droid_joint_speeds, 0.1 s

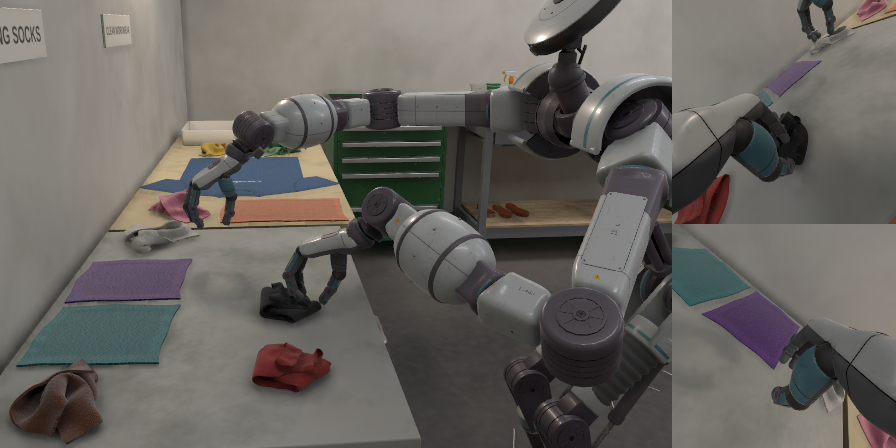R joints 115 44 -88 80 67 -55 34, 939 -254 912, 0 0 -100, 99 14 0, 46, tips 21 25 153, 30 91 155, 6 91 155. L joints 75 45 -56 122 28 -71 49, 710 92 847, 19 -6 -98, -94 28 -20, 29, tips 21 -33 153, 30 -82 154, 5 -83 155. Torso joints 391. Base. Camera 817 1332 1394, -12 -95 -30, -99 12 1

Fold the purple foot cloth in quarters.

[0.00, 0.00, 0.00, 0.00, 0.00, 0.00, 0.00, 0.62, 0.000, 0.000, 0.000, 0.000, 0.000, 0.000, 0.000, 0.000, 0.000, 0.04, 0.02, 0.04, 0.03, 0.21, -0.10, -0.02, 0.74, 0.000, 0.000, 0.000, 0.000, -0.014, 0.000, 0.000, 0.000, 0.000, -0.001, 0.000, 0.000, 0.00]
